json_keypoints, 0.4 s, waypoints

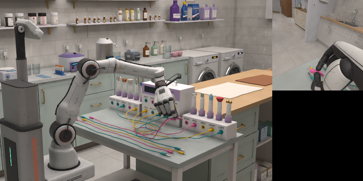R 518 -385 149, 13 -42 -90, -82 -55 14, 0, tips 24 52 155, 26 79 157, 9 64 89, -14 61 80, -31 59 72. Base. Camera -1011 -1597 746, 69 69 -22, 70 -71 0
{"arm": {"points": [502.6, -335.2, 256.9, 525.8, -379.7, 147.5, 509.4, -390.8, 150.3], "thumb": [24.3, 51.6, 154.8], "index": [25.9, 78.8, 156.8], "middle": [9.3, 64.1, 89.1], "ring": [-14.0, 60.6, 79.5], "little": [-30.9, 59.1, 72.4]}, "base": [0.0, 0.0, 0.000]}

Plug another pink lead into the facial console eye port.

{"arm": {"points": [547.9, -221.8, 261.0, 591.0, -248.2, 151.7, 581.5, -266.1, 154.2], "thumb": [25.5, 61.6, 149.8], "index": [27.3, 69.8, 151.8], "middle": [9.3, 63.2, 89.7], "ring": [-14.2, 60.9, 78.9], "little": [-30.3, 59.0, 72.5]}}
